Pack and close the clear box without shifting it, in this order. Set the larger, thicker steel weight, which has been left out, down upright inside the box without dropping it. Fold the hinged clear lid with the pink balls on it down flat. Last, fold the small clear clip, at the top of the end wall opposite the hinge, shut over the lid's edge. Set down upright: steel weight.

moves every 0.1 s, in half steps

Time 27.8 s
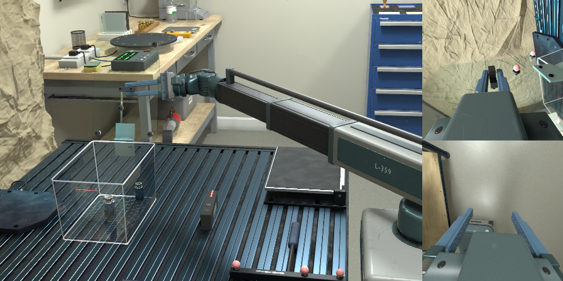C520 R723682681500600500598500479080e717619656 L429623702400505500505594466016e506619680

L499488483512502503497
L497482470522502505497
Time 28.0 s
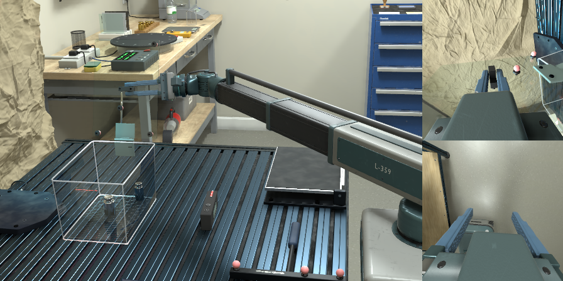C520 R723682681500600500598500479080e717619656 L429622700400504501503595470016e506619679

L495480461529500506497
L494480454534500506497
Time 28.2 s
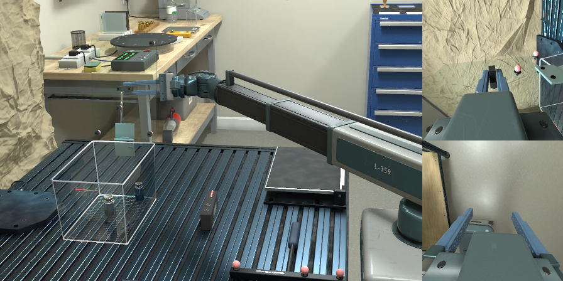C520 R723682681500600500598500479080e717619656 L428621697400501501501598481014e505619675

L492482451536500505497
L490484447537500504497
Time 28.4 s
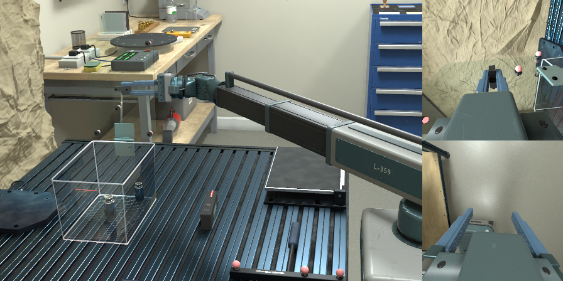C520 R723682681500600500598500479080e717619656 L427619691400499501499600494013e505619670

L491488449537500503497
L490492447538500500500
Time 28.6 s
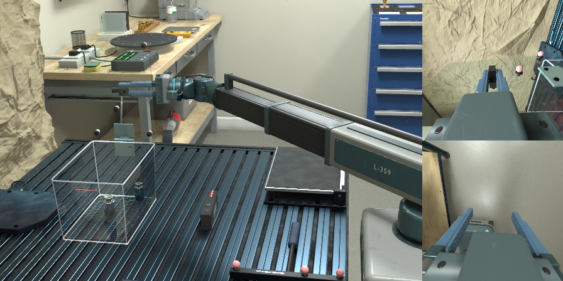C520 R723682681500600501598500479080e717619656 L426619686400498501498600507014e504619665

L490496447539500499500
L491500449539500497500
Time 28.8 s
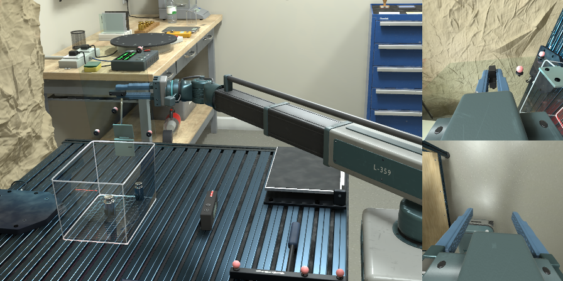C520 R723682681500600501598500479080e717619656 L425619680400499501499598522015e503619659

L492504451538500495500
L492506451538500495506
